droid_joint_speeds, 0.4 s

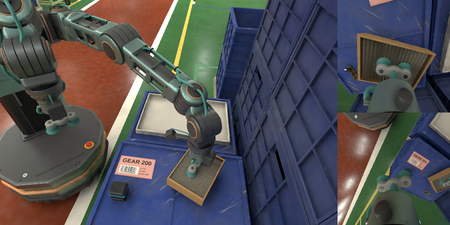R joints 128 -14 63 68 70 -47 -8, 521 85 759, 0 0 -100, 0 100 0, 40. L joints 101 10 -11 34 -22 -65 28, 734 364 585, 1 0 -100, -34 94 -1, 0. Torso joints 341. Camera 950 86 1137, -58 44 -69, 59 81 3

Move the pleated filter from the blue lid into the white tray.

[0.00, 0.00, 0.00, 0.00, 0.00, 0.00, 0.00, 0.00, 0.49, 0.06, -0.44, 0.93, -0.18, 0.47, 0.02, 1.00, 0.000]
